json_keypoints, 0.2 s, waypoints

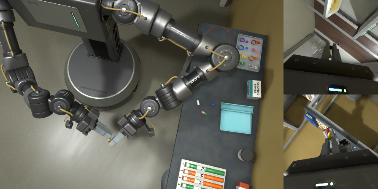R 498 283 113, 31 84 -45, -68 -14 -72, 9. L 525 303 89, 76 -54 -36, 47 7 88, 9. Camera 568 431 1085, -25 -6 -97, -23 97 0
{"right": {"points": [460.2, 182.5, 166.5, 507.3, 285.0, 123.1, 487.9, 281.1, 102.3]}, "left": {"points": [433.4, 368.0, 131.6, 531.4, 303.9, 101.6, 517.9, 301.8, 75.9]}}

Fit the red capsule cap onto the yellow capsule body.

{"right": {"points": [460.1, 182.5, 166.5, 506.5, 284.8, 122.3, 488.5, 281.3, 103.1]}, "left": {"points": [430.5, 365.0, 134.0, 528.2, 301.7, 102.2, 516.0, 299.8, 79.1]}}
